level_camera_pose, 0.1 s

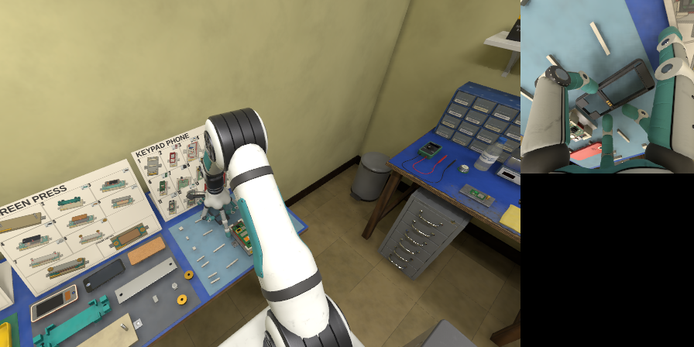R -161 826 635, 0 100 0, 75 0 66, 49, tips 0 -34 135, 101 -33 139, 18 26 133, -18 26 133, -103 -34 138. Base. Camera 850, 0 69 73, 100 0 0
R460707409500600500575500566049t500500500i500500500m500500500r500500500l500500500 B500500500

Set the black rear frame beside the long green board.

R460703409500600500575500566034t500505497i494502504m499497498r501497499l504501503
